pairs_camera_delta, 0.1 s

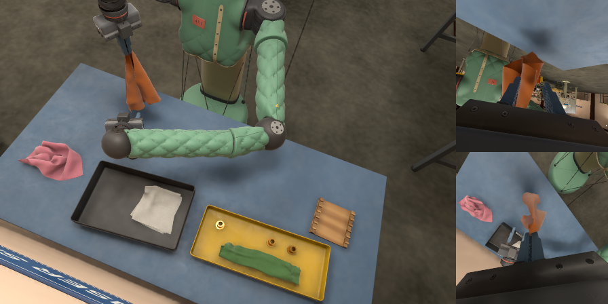R -304 -307 853, -9 45 89, 77 -54 35, 2. L -339 -123 990, -13 -48 87, -99 4 -13, 45. Base. Camera 1089, 9 -44 -89

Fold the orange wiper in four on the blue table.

R: position x=+0 y=+0 z=+0 grip=-2 | L: position x=+0 y=+0 z=+0 | base forward=+0 left=+0 turn_left=+0.0
